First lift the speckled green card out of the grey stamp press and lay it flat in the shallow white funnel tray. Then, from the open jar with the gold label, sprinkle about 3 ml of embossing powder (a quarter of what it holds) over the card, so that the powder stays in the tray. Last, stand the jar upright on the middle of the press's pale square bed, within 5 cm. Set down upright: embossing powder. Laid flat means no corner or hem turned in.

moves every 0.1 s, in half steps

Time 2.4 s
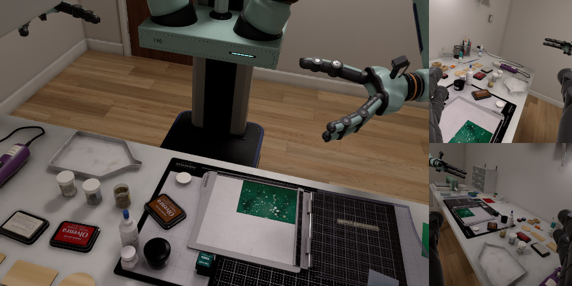C541 R404598479561507421422489438152t500408677i515590678m485590678e387516571 L559600408401507487486471595152t500592677i515409678m485409678e614544488

Lt500503499i500502500m500502500
Lt500504498
Li500516505m500516505
Li500516505m500516505
Li500516505m500516505
Li500517503m500517503
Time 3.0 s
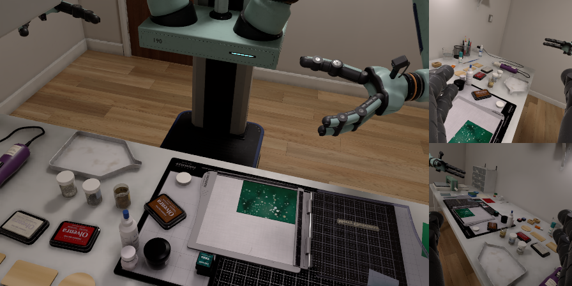C541 R404598479561507421422489438152t500408677i515590678m485590678e387516571 L559600408401507487486471595148t500596675i515426683m485426683e614544488

Li500514502m500514502
Li500511501m500511501
Li500509500m500509500
Li500507500m500507500
Li500506499m500506499
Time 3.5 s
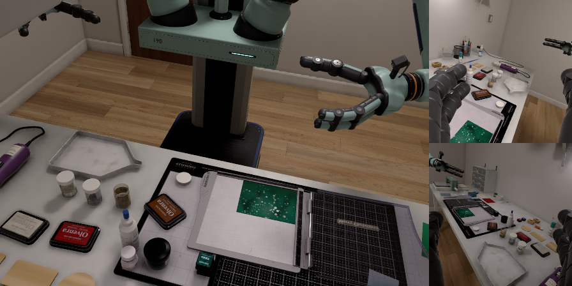C541 R404598479561507421422489438152t500408677i515590678m485590678e387516571 L559600408401507487486471595130t500596675i515443684m485443684e614544488

Li500506499m500506499
Lt500501500i500505499m500505499
Li500505499m500505499
L500502500500500498500t500501500i500505499m500505499
L498508498504498493500t500502500i500505499m500505499
L495516495509494486500i500505498m500505498
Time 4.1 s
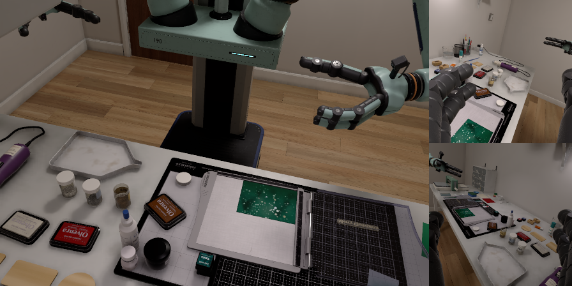C541 R404598479561507421422489438152t500408677i515590678m485590678e387516571 L559601407401509487485471594123t500598674i515453683m485453683e613543488

L489528494515490475500i500505498m500505498
L486538491522486464500i500505498m500505498
L482550488526482452500i500505498m500505498
L481558484529478447500i500505498m500505498
L479560483530474445500i500504498m500504498
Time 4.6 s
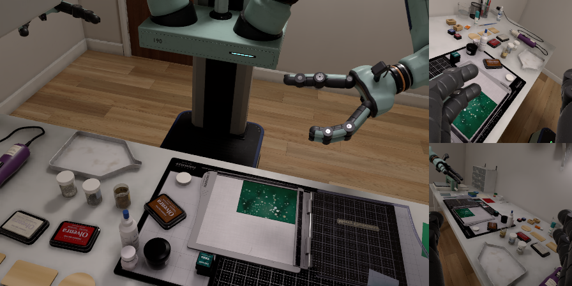C541 R404598479561507421422489438152t500408677i515590678m485590678e387516571 L555613405412544480461462584116t500599674i515461679m485461679e602531490

L479558483528472444500
L480552486523472447500
L480550486520472451500
L480550486517472455500t500501500
L480550486515472456500
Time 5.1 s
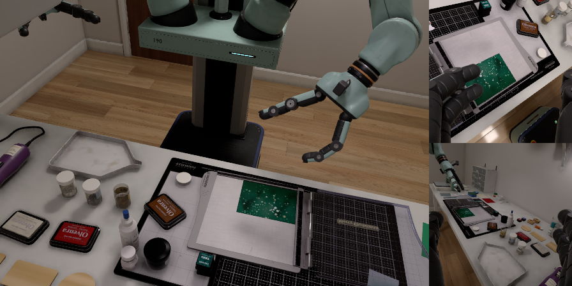C541 R404598479561507421422489438152t500408677i515590678m485590678e387516571 L551628400445580475428470563114t500599674i515463678m485463678e581521490

L480550488515472456500
L480550488513472458500
L478550487511472457500
L478550487509470457500
L478550485507470456500
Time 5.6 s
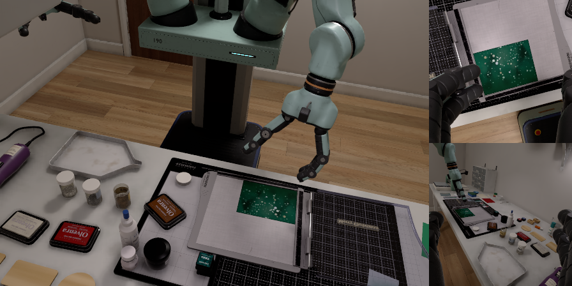C541 R404598479561507421422489438152t500408677i515590678m485590678e387516571 L548641397484596476408495539114t500599674i515463678m485463678e551523486

L480548486506472458500
L484540491505478466500e385560493
L487528493503484474500e424548495
L495516497e458530498
L498508500501498494500e480514500
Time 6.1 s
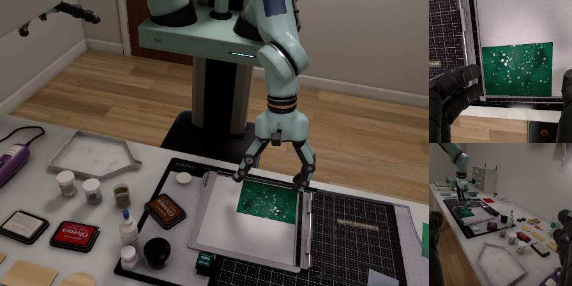C541 R404598479561507421422489438152t500408677i515590678m485590678e387516572 L545650395512597479404517523114t500600674i515463678m485463678e526536484

Le494504501
hold
hold
hold
L502514500
L504526501
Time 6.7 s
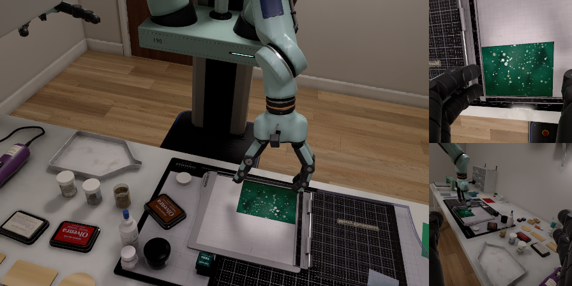C541 R404598479561507421422489438152t500408677i515590678m485590678e387516571 L545651395513597479404518523114t500600674i515463678m485463678e525536484

L506542499500498502500
L506548499
L506544499502500502500
L504532501
L502514500500500502500
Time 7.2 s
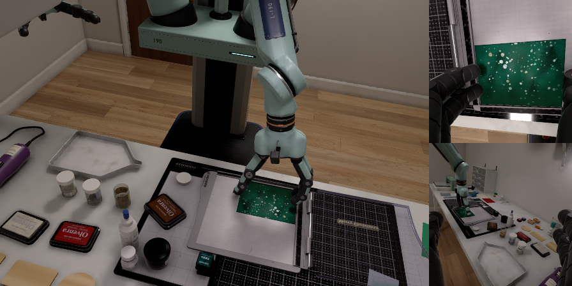C541 R404598479561507421422489438152t500408677i515590678m485590678e387516571 L546661395512597480404517523114t500600674i515463678m485463678e526542480

L500504500
hold
hold
hold
L500502500
L502504500
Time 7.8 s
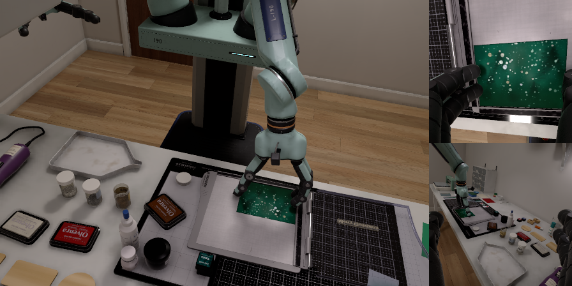C541 R404598479561507421422489438152t500408677i515590678m485590678e387516571 L546662395512597479404516522114t500600674i515463678m485463678e527542480

hold
L500502500t500501499
L500504500t500503498
Lt500506496
L504504499t500508495
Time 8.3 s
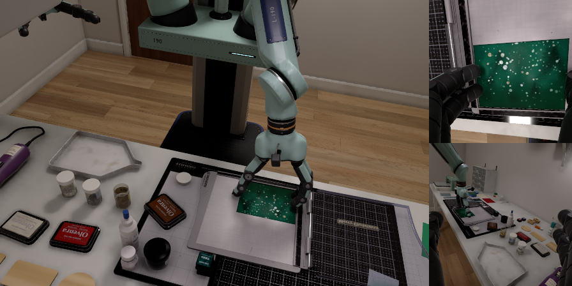C541 R404598479561507421422489438152t500408677i515590678m485590678e387516571 L547663395512597480404516522118t500604671i515463678m485463678e527542479

L506504499t500505497
L508502500t500498502
L506502499t500491506
L509502498
L509504498t500486508
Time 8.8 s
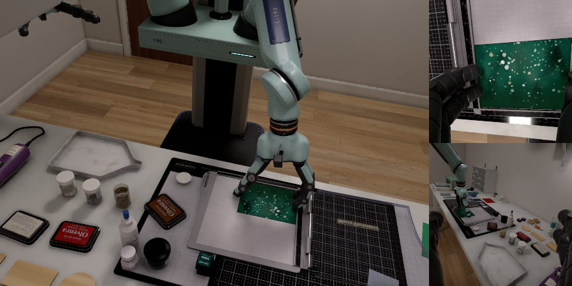C541 R404598479561507421422489438152t500408677i515590678m485590678e387516572 L548663394511597480404515523119t500604671i515463678m485463678e528543479

L511504496t500484508
L513504496
L515504497
L515506499
R500500500 L513506498
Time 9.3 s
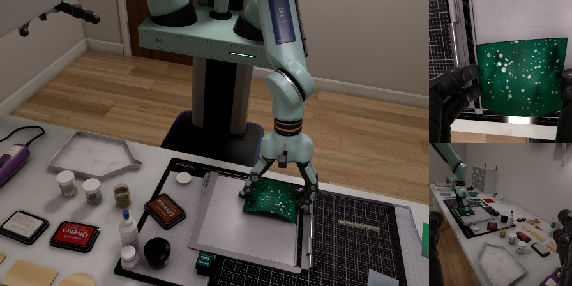C541 R404598479561507421422489438152t500408677i515590678m485590678e387516571 L549663394510597480404514523111t500597675i515463678m485463678e530542478

L513506498
L513506498
L513506496
L513506496
L513506498
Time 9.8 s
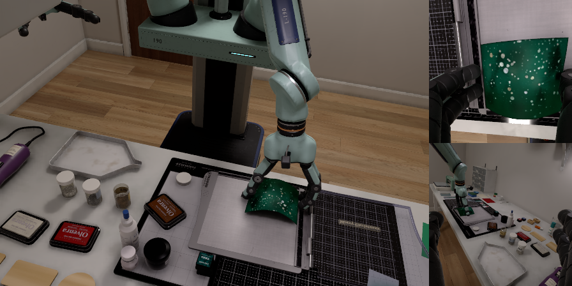C541 R404598479561507421422489438152t500408677i515590678m485590678e387516572 L551663393510597480404514523111t500596675i515463678m485463678e531542478

hold
L508506500
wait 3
L502496498500500498500
L506492499499500496500
hold
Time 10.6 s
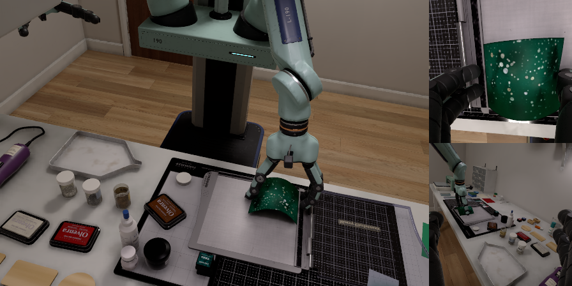C541 R404598479561507421422489438152t500408677i515590678m485590678e387516571 L552662393510597480404514522106t500591678i515463678m485463678e532542478

hold
R500500500
L502500500
L502500500500500498500
hold
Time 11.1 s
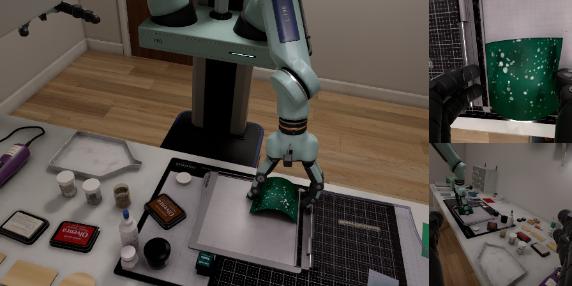C541 R404598479561507421422489438152t500408677i515590678m485590678e387516571 L552662393511597479404516522105t500590678i515463678m485463678e531542478

hold
Lt500503497
hold
hold
L500500500t500501499
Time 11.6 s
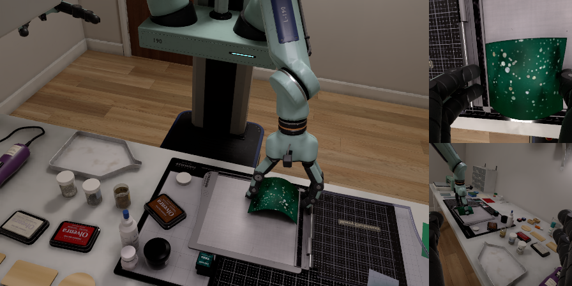C541 R404598479561507421422489438152t500408677i515590678m485590678e387516572 L552662393512597480404516522108t500594675i515463678m485463678e531542478

hold
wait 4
L500498500
L500494500
hold
hold
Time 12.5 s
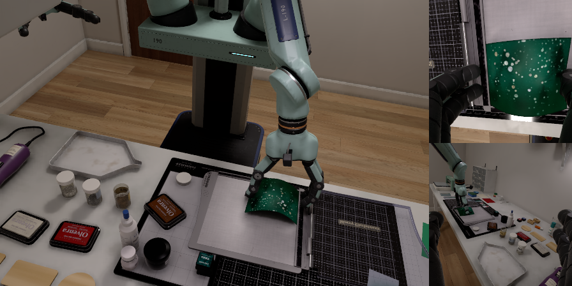C541 R404598479561507421422489438152t500408677i515590678m485590678e387516571 L552661393512597479404516522109t500594675i515463678m485463678e530542478

hold
Lt500491502
hold
Lt500491502
Lt500490502
Lt500489502
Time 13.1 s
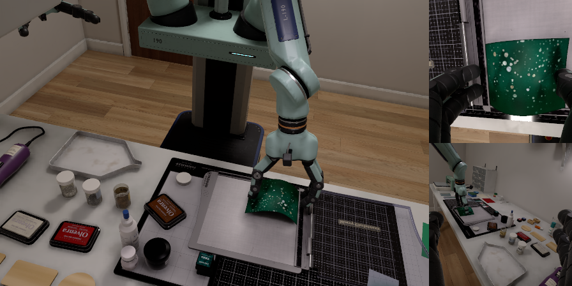C541 R404598479561507421422489438152t500408677i515590678m485590678e387516571 L552661393512597480404516522100t500586676i515463678m485463678e531541478

Lt500489502
Lt500489501
Lt500489501
Lt500490500
Lt500490500
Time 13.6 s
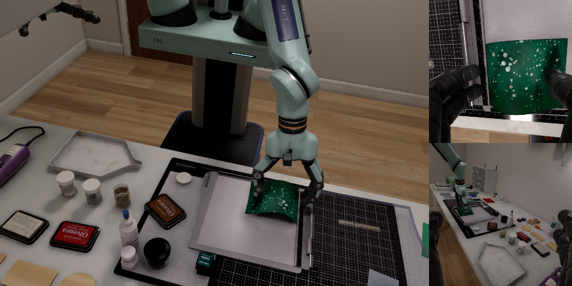C541 R404598479561507421422489438152t500408677i515590678m485590678e387516571 L552661393511597480404516522087t500572678i515463678m485463678e531541478

Lt500490499
Lt500490499
hold
hold
L502498500
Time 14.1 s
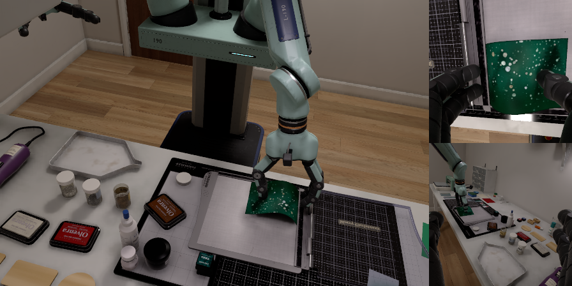C541 R404598479561507421422489438152t500408677i515590678m485590678e387516571 L552661393511597480404516522077t500562676i515463678m485463678e531541478

L502496500
hold
hold
hold
hold
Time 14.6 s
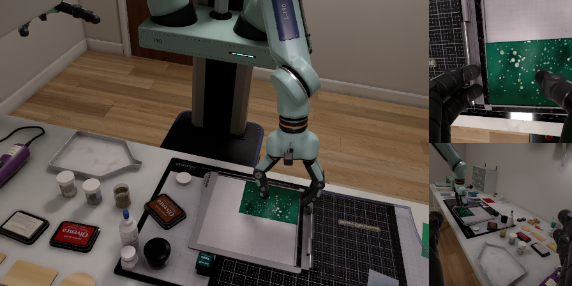C541 R404598479561507421422489438152t500408677i515590678m485590678e387516571 L552661393512597480404516522075t500560676i515463678m485463678e531541479

hold
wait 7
Lt500506501i500508501m500508501
Lt500498503
Lt500498503i500509501m500509501
Lt500499502i500510499m500510499
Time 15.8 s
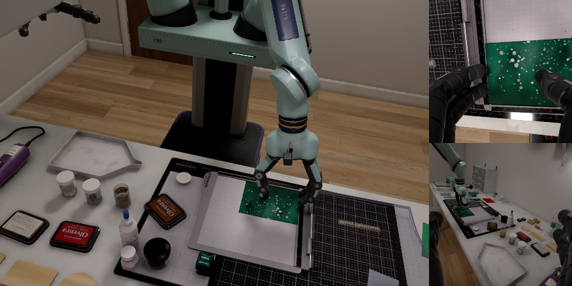C541 R404598479561507421422489438152t500408677i515590678m485590678e387516571 L552661393512597480404516522068t500560679i515470679m485470679e530541479

Lt500504501i500511499m500511499
Lt500505501
Lt500506501
Lt500506501
Lt500506500
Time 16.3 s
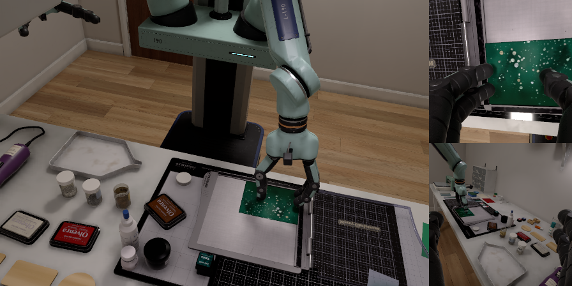C541 R404598479561507421422489438152t500408677i515590678m485590678e387516571 L552661393512597480404516522065t500569681i515481678m485481678e530541479

Lt500507500
Lt500507499
Lt500507499
Lt500507499
L502498498
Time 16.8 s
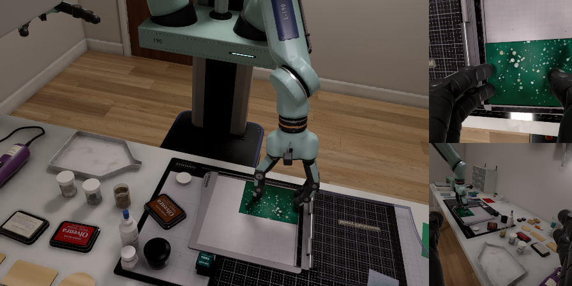C541 R404598479561507421422489438152t500408677i515590678m485590678e387516571 L552661393512597480404516522074t500578680i515481678m485481678e530541479

L507498497t500505499
L515496497t500505499
L522494494t500505499
L530492492t500505499
L536492491t500505499
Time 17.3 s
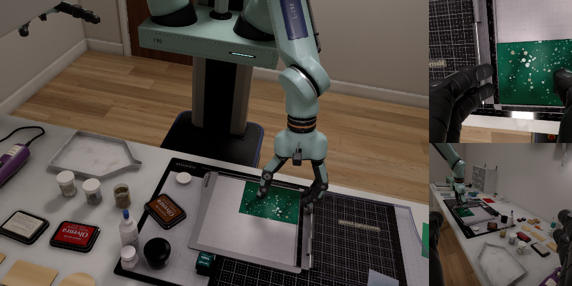C541 R404598479561507421422489438152t500408677i515590678m485590678e387516571 L558659392512597480404516522083t500587678i515481678m485481678e533541478

L543492490t500505499
L549494488t500505498
L556496487500502500500t500506498
L560496484t500506498
L560498486t500505498
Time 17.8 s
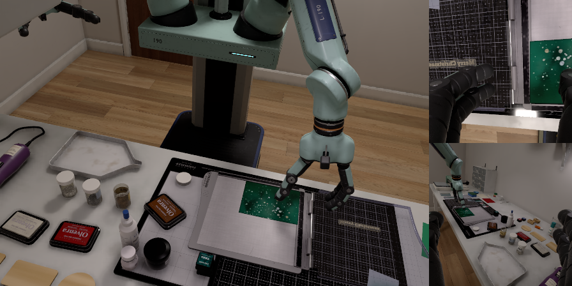C541 R404598479561507421422489438152t500408677i515590678m485590678e387516571 L571658388512597480404516523092t500596675i515481678m485481678e542541475

L558500485t500506497
L551500488t500504498
L543498488
L535502491
L528506493
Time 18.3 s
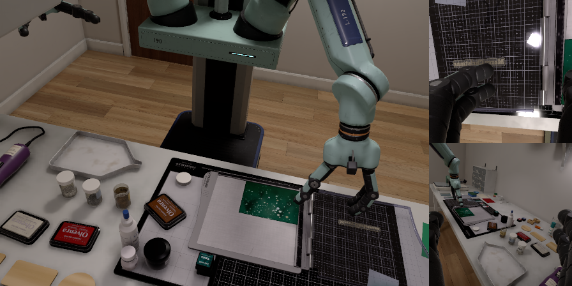C541 R404598479561507421422489438152t500408677i515590678m485590678e387516571 L583658385511597480404516523097t500601673i515481678m485481678e551544472

L519510496
L509512498500502500500
L502510500
hold
hold
L500500500
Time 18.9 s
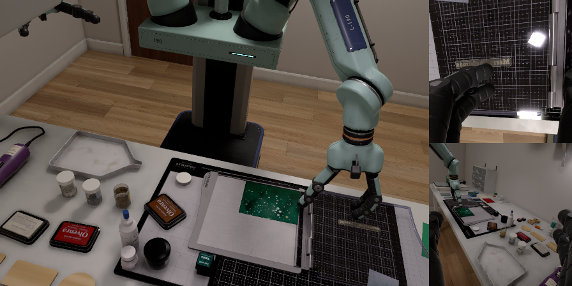C541 R404598479561507421422489438152t500408677i515590678m485590678e387516571 L584660385511597479404516524097t500601673i515481678m485481678e553546471

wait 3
L500502500
L500504500
hold
hold
L496500501
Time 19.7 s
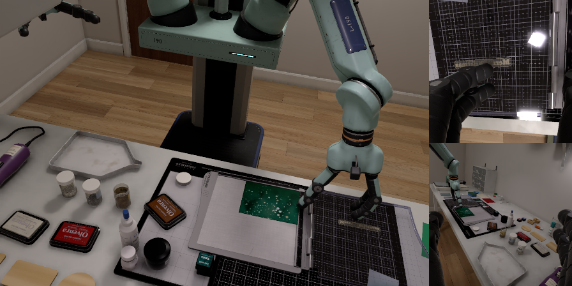C541 R404598479561507421422489438152t500408677i515590678m485590678e387516571 L584661385511597479404516524097t500601673i515481678m485481678e553546471

L494502501
L494504501
L495504503
L493502503
L493502503
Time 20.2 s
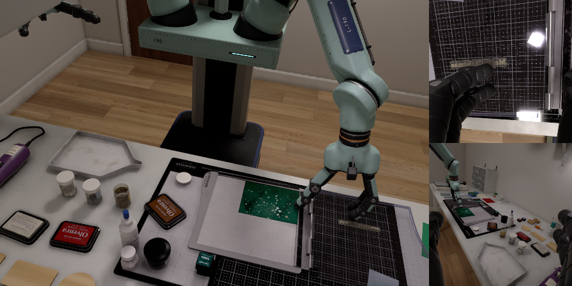C541 R404598479561507421422489438152t500408677i515590678m485590678e387516571 L583662385511597480404516524097t500601673i515481678m485481678e552546471

L494502501
L494502501
L494502501
L496502501
hold
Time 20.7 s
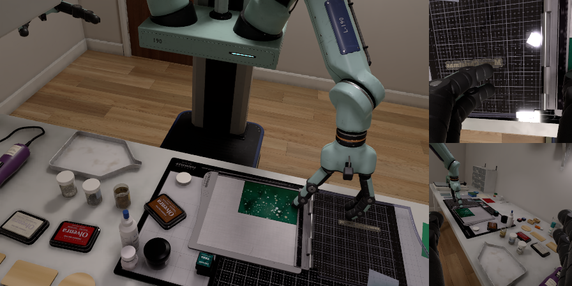C541 R404598479561507421422489438152t500408677i515590678m485590678e387516571 L581662386511597480404516524097t500601673i515481678m485481678e551546471

Lt500501499
Lt500504498
Lt500506497
L496494501t500501500
L489486504t500495502
L472480507t500493504
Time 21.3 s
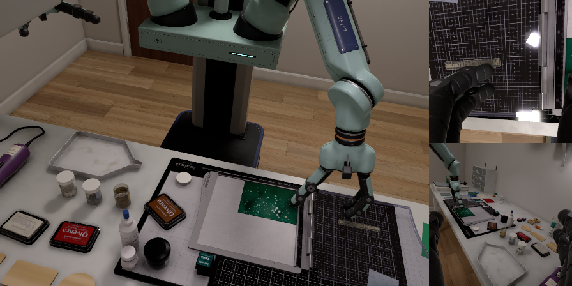C541 R404598479561507421422489438152t500408677i515590678m485590678e387516571 L580661386511597479404516524100t500603672i515481678m485481678e550545472

L455480511t500496502
L433486517t500501500
L416492520498500498500t500501499
L405498524
L403498525t500499500
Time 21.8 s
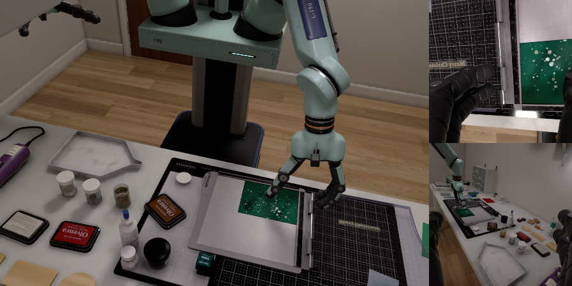C541 R404598479561507421422489438152t500408677i515590678m485590678e387516571 L563658390512597478404517524096t500600673i515481678m485481678e538540477

L414502521t500501500
L431508517500498500500
L457516512
L480522506t500498501
L494518501
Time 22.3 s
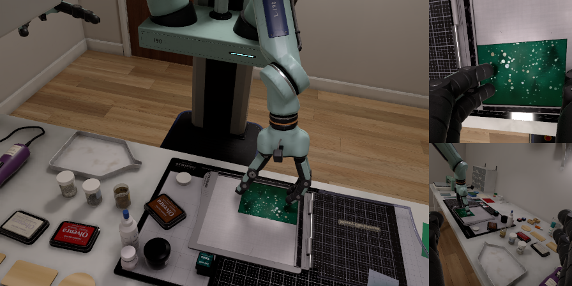C541 R404598479561507421422489438152t500408677i515590678m485590678e387516571 L548660394512597478404518523097t500601673i515481678m485481678e527541480

L500510500
Lt500501499
hold
hold
hold
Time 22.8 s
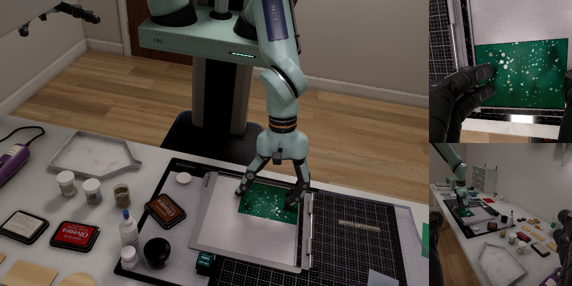C541 R404598479561507421422489438152t500408677i515590678m485590678e387516571 L547662394512597478404517523097t500600673i515481678m485481678e528541480

L500502500t500501500
L500504500
hold
L502504500t500498501
Lt500498500
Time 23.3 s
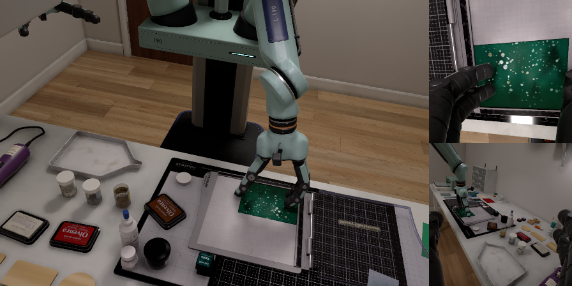C541 R404598479561507421422489438152t500408677i515590678m485590678e387516571 L547663394512597478404517523097t500601673i515481678m485481678e528542480

L502504498t500499500
L504504499
L506504499
L509504498500500498500
L511504498
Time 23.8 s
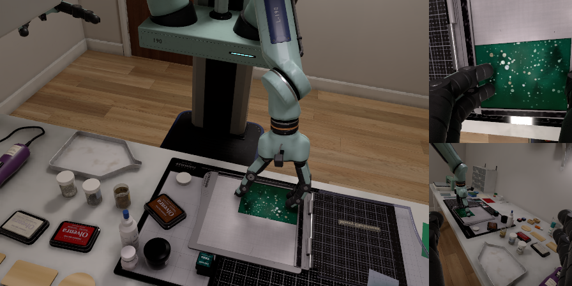C541 R404598479561507421422489438152t500408677i515590678m485590678e387516571 L548663394511597479404516523100t500603671i515481678m485481678e529542479

L511504498
L511504498
L511504498
L513504498
L513504496
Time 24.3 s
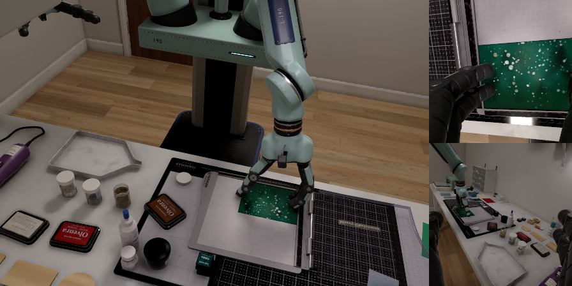C541 R404598479561507421422489438152t500408677i515590678m485590678e387516572 L550663394511597479404516523102t500606669i515481678m485481678e530542478

L513504496
L513504498
L511504498
L511504498
L511504498
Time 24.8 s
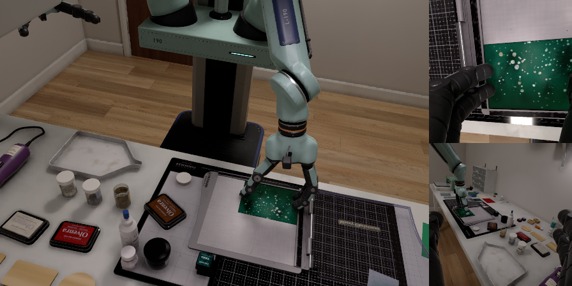C541 R404598479561507421422489438152t500408677i515590678m485590678e387516571 L552663393511597479404516523102t500606669i515481678m485481678e532542478

hold
hold
hold
L502492500500500498500
L502484498501500496500
L494484499506500493500
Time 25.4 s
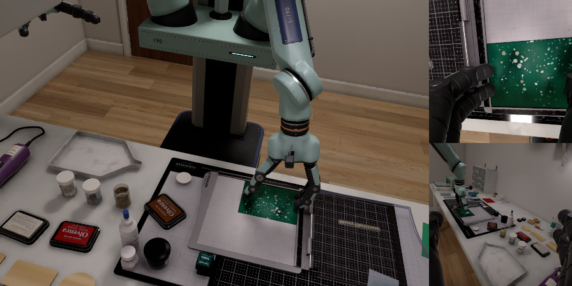C541 R404598479561507421422489438152t500408677i515590678m485590678e387516571 L553662393510597480404515523098t500602672i515481678m485481678e532542478

L481490502513498495500
L477494503517496495500
L479498502519496496500
L485504501515498497500
L492510500509500498500
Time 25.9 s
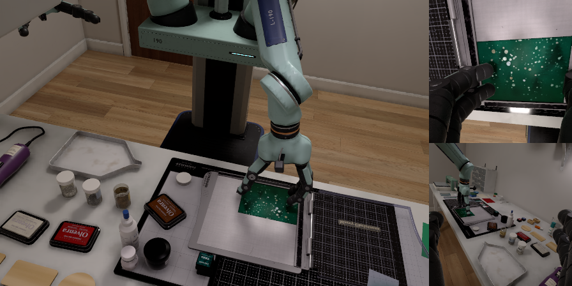C541 R404598479561507421422489438152t500408677i515590678m485590678e387516572 L548661394515599493404517523097t500600673i515481678m485481678e528548476

L496508501504500499500
hold
hold
hold
L498500500
L494502501
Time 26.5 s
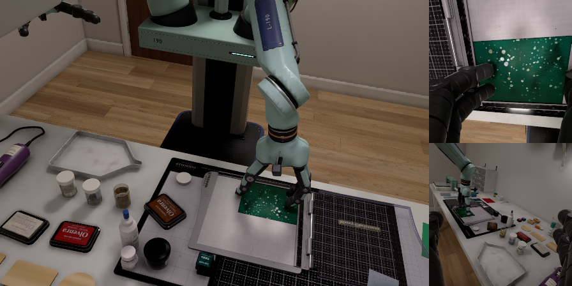C541 R404598479561507421422489438152t500408677i515590678m485590678e387516571 L548662394516599495404517524097t500600673i515481678m485481678e527550475

L493502503
L498504502
L500504500
L500504500
L500504500
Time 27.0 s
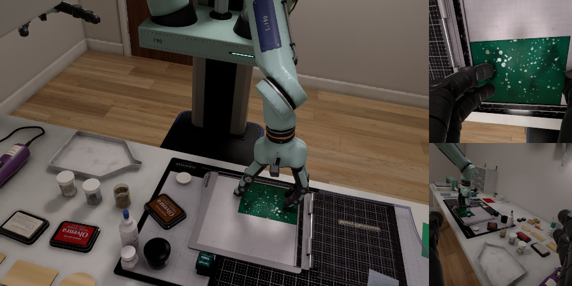C541 R404598479561507421422489438152t500408677i515590678m485590678e387516571 L547663394516599495404517524097t500600673i515481678m485481678e527551475

hold
L502504500
L506504499
L508504500
L509504498
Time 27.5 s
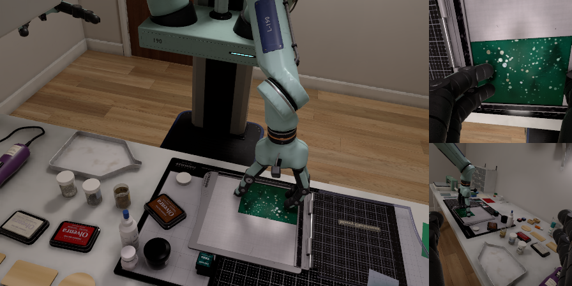C541 R404598479561507421422489438152t500408677i515590678m485590678e387516571 L547663394515599495404516524098t500602672i515481678m485481678e528551475

L509502498
L509502498
L511504498
L511504498
L511504498
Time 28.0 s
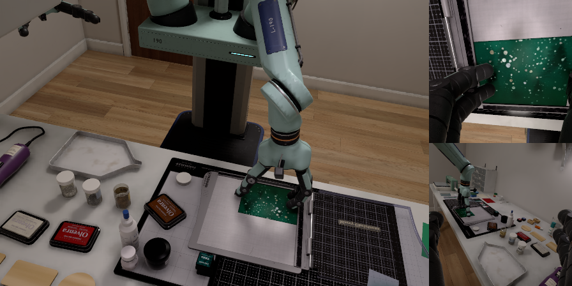C541 R404598479561507421422489438152t500408677i515590678m485590678e387516572 L549663394515599495404515524102t500605670i515481678m485481678e529551474

L511502498
L513504496
L513504496
L511504496
L511504498
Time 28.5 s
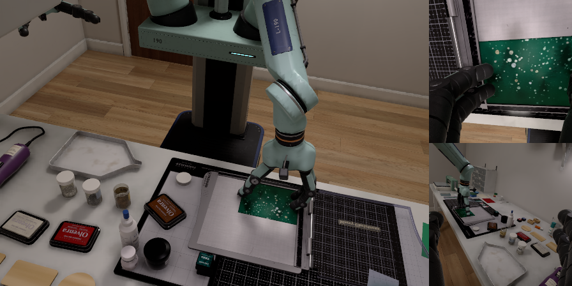C541 R404598479561507421422489438152t500408677i515590678m485590678e387516571 L551664393514599495404515524102t500606669i515481678m485481678e531551473

L511504498
L511504498
L511504498
L511504498
L511502498
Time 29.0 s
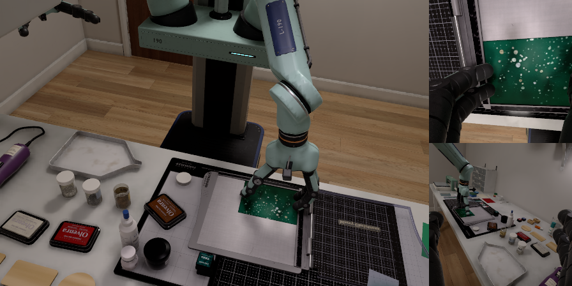C541 R404598479561507421422489438152t500408677i515590678m485590678e387516571 L553664393514599495404515524103t500606669i515481678m485481678e532551473

hold
hold
hold
L500490500500500498500
L496482499499500496500
